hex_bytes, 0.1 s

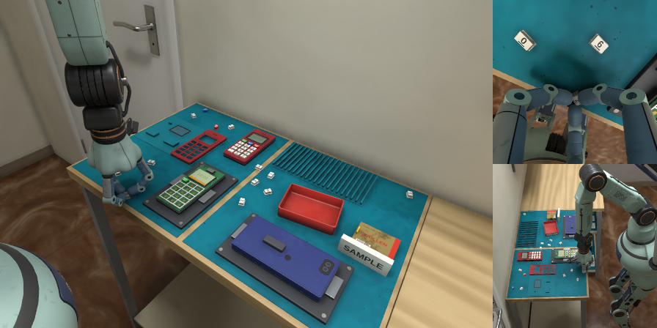R -236 467 485, -1 100 1, 80 1 -59, 10, tips 0 -12 134, 11 7 134, -12 7 133. Base. Camera 471, 2 61 79, 100 -4 0

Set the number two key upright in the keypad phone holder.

800800800800800800FFF8007F87EC8008037E97F97F87E7800800800
